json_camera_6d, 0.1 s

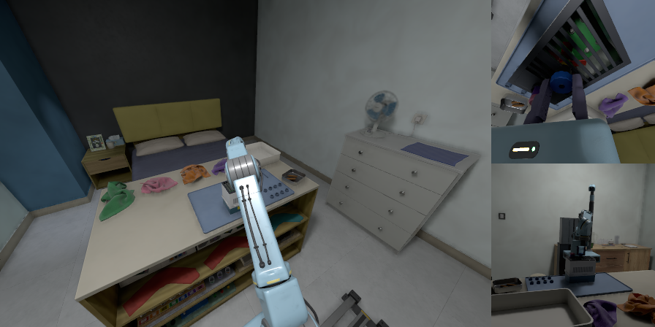R -49 83 924, 0 86 50, -100 -1 0, 32. Base. Camera 729, 0 -86 -50
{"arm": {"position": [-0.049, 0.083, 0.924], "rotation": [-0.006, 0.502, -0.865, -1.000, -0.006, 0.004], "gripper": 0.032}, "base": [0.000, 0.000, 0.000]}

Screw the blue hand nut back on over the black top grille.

{"arm": {"position": [-0.047, 0.079, 0.932], "rotation": [-0.475, 0.441, -0.761, -0.880, -0.241, 0.409], "gripper": 0.001}, "base": [0.000, 0.000, 0.000]}
